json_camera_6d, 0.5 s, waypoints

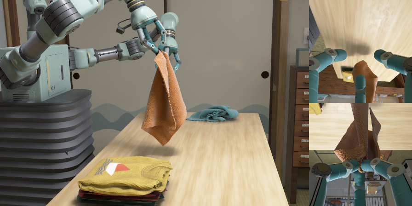R 10 -186 1281, 44 89 10, 60 -38 70, 4, tips 0 -11 144, 8 5 143, -9 4 143. L 55 -147 1664, -6 97 -22, 91 14 39, 50, tips 0 33 146, 29 -17 147, -28 -16 147. Base. Camera 1290, -3 -98 -20
{"right": {"position": [0.010, -0.186, 1.281], "rotation": [-0.665, 0.248, 0.705, 0.603, -0.378, 0.702], "gripper": 0.004, "thumb": [0.000, -0.011, 0.144], "index": [0.008, 0.005, 0.143], "middle": [-0.009, 0.004, 0.143]}, "left": {"position": [0.055, -0.147, 1.664], "rotation": [-0.412, 0.178, 0.893, 0.909, 0.141, 0.391], "gripper": 0.050, "thumb": [0.000, 0.033, 0.146], "index": [0.029, -0.017, 0.147], "middle": [-0.028, -0.016, 0.147]}, "base": [0.000, 0.000, 0.000]}

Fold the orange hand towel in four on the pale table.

{"right": {"position": [0.010, -0.188, 1.302], "rotation": [-0.670, 0.243, 0.702, 0.606, -0.367, 0.706], "gripper": 0.007, "thumb": [0.000, 0.005, 0.134], "index": [-0.013, -0.007, 0.127], "middle": [0.013, -0.007, 0.128]}, "left": {"position": [0.053, -0.148, 1.676], "rotation": [-0.384, 0.169, 0.908, 0.922, 0.128, 0.366], "gripper": 0.050, "thumb": [0.000, 0.034, 0.147], "index": [0.028, -0.017, 0.147], "middle": [-0.028, -0.016, 0.147]}, "base": [0.000, 0.000, 0.000]}
